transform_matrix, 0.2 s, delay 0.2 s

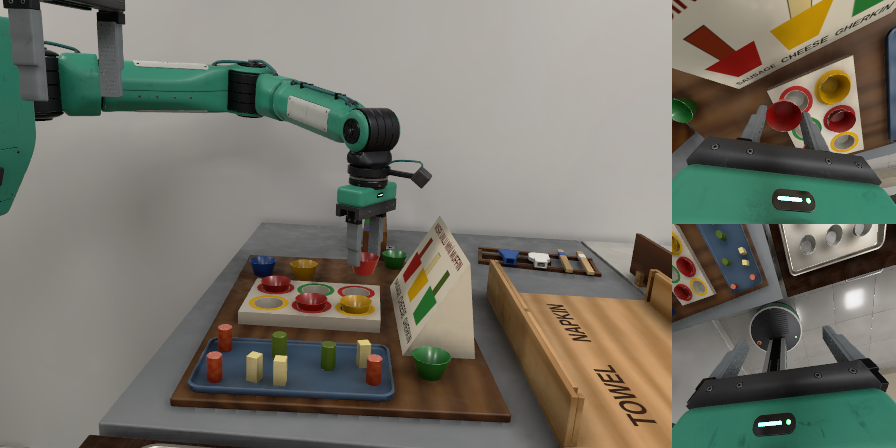R 444 -170 366, 0 0 -100, 0 -100 0, 110. L 679 245 94, 0 0 -100, -45 -90 0, 50. Base. Camera 786 -683 386, -16 95 -25, 98 18 4
right matrix: 1.000 -0.001 -0.003 0.444 -0.001 -1.000 -0.001 -0.170 -0.003 0.001 -1.000 0.366; gripper: 0.110
left matrix: 0.895 -0.446 -0.001 0.679 -0.446 -0.895 0.001 0.245 -0.002 -0.001 -1.000 0.094; gripper: 0.050
base: 0.000 0.000 0.000

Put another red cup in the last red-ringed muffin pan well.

left matrix: 0.903 -0.430 -0.007 0.671 -0.430 -0.903 -0.005 0.225 -0.004 0.008 -1.000 0.085; gripper: 0.049
